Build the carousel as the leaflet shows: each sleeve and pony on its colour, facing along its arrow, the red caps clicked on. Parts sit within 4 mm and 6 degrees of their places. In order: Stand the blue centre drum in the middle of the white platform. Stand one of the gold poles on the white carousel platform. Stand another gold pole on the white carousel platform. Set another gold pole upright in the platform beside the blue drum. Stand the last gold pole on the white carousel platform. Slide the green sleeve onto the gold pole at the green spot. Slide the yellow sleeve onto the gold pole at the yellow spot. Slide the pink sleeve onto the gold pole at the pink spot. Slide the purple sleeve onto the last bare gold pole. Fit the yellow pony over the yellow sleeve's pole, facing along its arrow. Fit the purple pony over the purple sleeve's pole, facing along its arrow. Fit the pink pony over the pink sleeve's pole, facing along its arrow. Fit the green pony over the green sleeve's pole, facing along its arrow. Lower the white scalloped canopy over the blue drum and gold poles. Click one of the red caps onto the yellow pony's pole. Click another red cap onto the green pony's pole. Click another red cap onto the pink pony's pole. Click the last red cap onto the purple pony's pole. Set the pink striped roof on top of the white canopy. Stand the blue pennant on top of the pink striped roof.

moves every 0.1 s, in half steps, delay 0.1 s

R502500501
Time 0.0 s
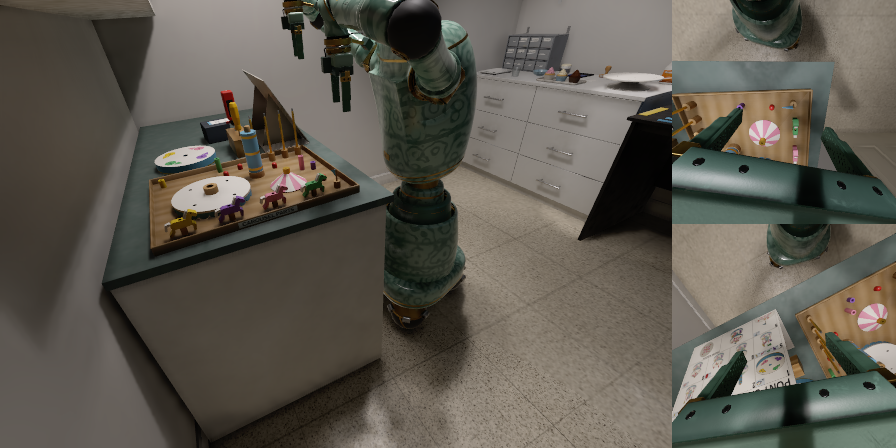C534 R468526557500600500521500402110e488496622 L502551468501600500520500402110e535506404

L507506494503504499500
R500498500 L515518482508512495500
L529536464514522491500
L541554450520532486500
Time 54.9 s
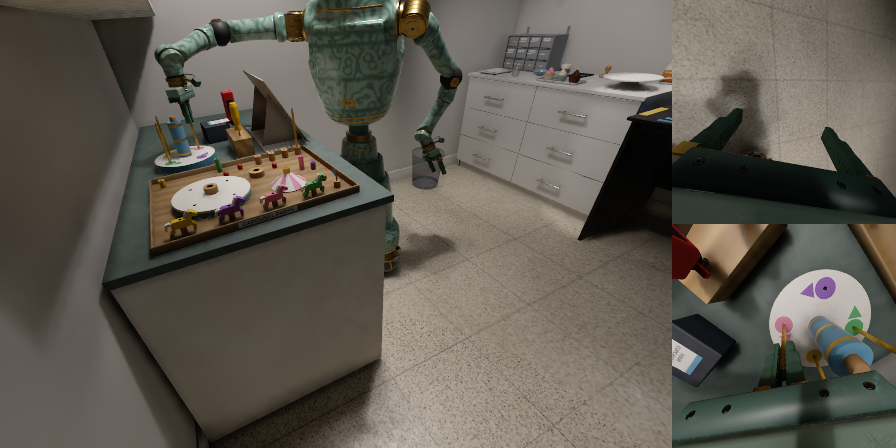C534 R357576550501600500492500400007e384504615 L628676618540589478514470406110e625560609

R500520500
hold
hold
R500502500500500500517
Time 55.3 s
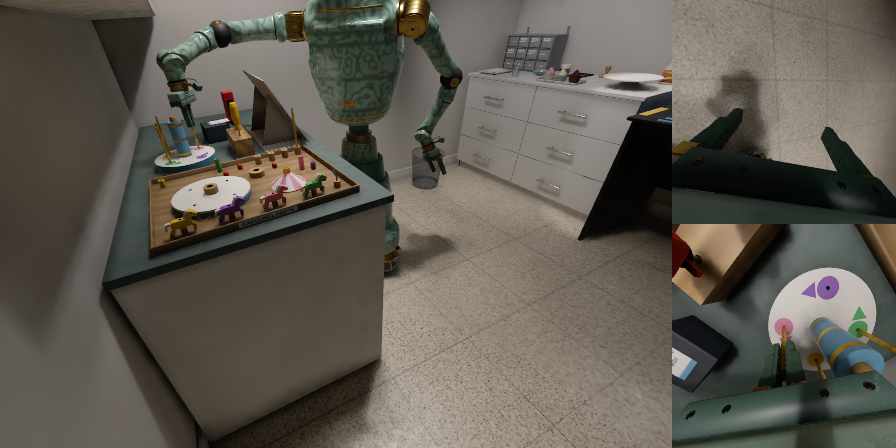C534 R357578550500600500492500400007e384505615 L628676619540589478514470406110e625560609

R500496500
R500478500
R502456501
R502444501
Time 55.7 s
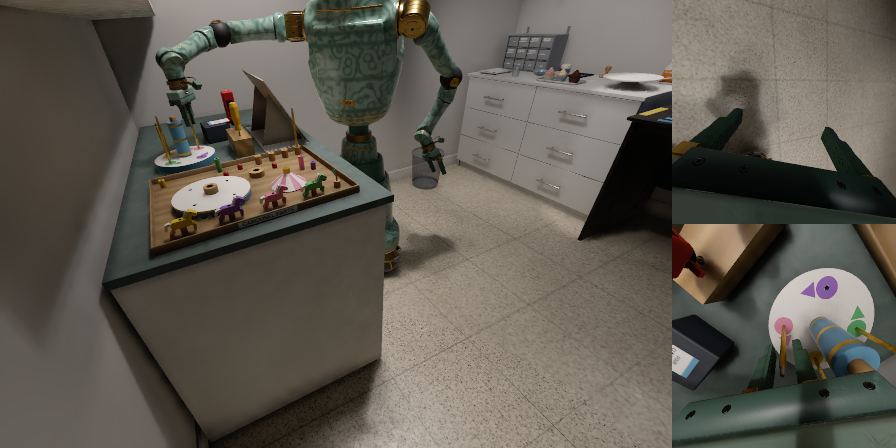C534 R357574550500600500492500400024e384504616 L628676618540589478514470406110e625560609

R500440500
R505436498500498500500
R519434497500496500500
R554440489500490500500
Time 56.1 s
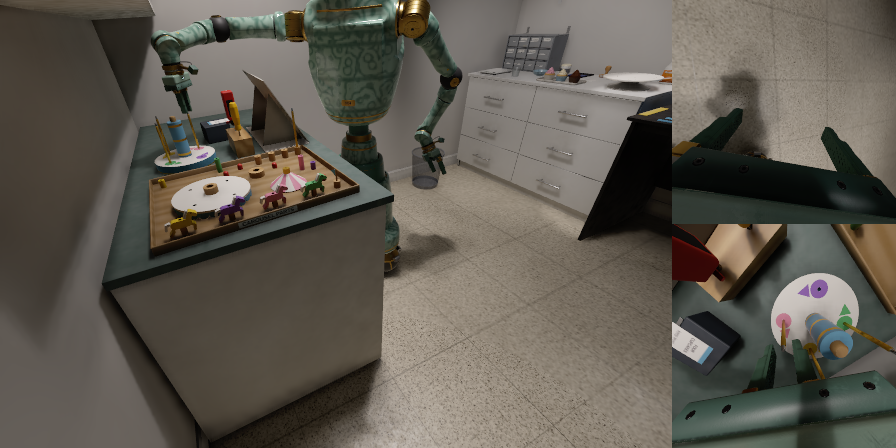C534 R357563550500600499493499400024e384501617 L628676618540589478514470406110e625560609

R588452484501486498500
R611470480501480498500
R619484479500476500500e500484494
R621494478500474500500
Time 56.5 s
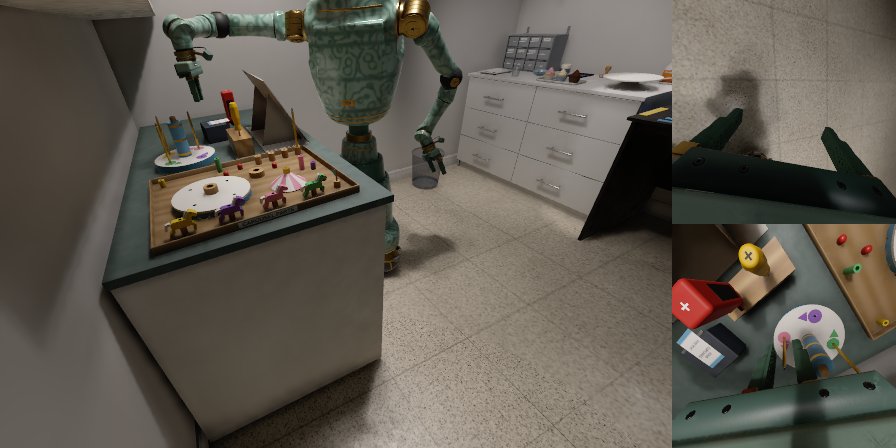C534 R379554546500600499507499400024e384497619 L628676618540589478514470406110e625560609

R624498477501472498500
R624500477501468498500
R622500476501468498500
R623502478501468498500
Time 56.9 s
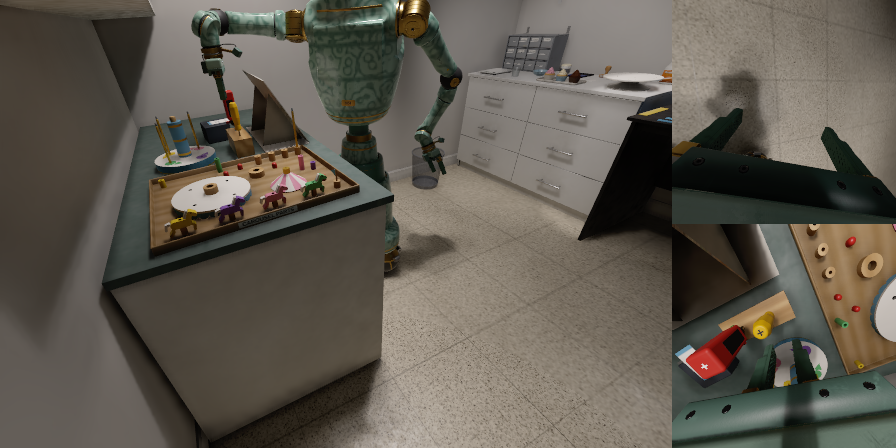C534 R401553542499600499525500403024e385495615 L628676618540589478514470406110e625560609

R623502478501468498500
R623500478501468498500
R624500476501470498500
R624502477501472498500
